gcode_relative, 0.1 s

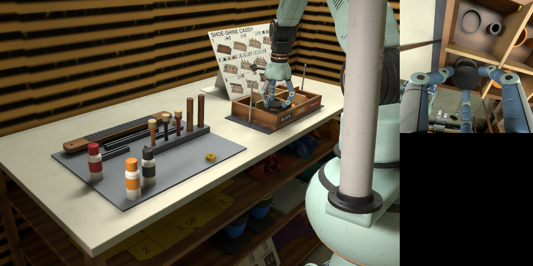R 393 -273 80, 0 0 -100, -23 -97 0, 52, tips 0 -34 146, 29 16 147, -30 17 147. Base. Camera -281 782 527, 64 -64 -43, -70 -71 2

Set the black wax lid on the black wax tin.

G91 G1 X0.0 Y0.0 Z-1.5 A0.0 B0.0 C0.0 S37.3
